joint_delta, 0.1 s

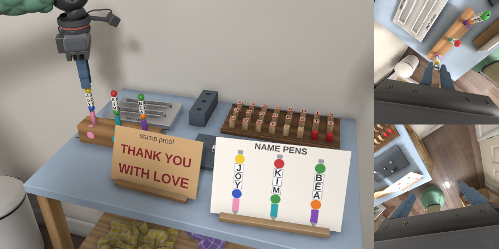R joints 121 50 -96 103 -67 102 -125, 718 -254 328, 0 0 -100, 0 -100 0, 110. L joints 134 64 -129 107 -73 86 167, 712 455 167, 0 0 -100, -76 -65 0, 18. Torso joints 486. Camera 154 -184 553, 71 46 -54, 52 -85 -3

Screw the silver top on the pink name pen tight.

L500500500500500500500493
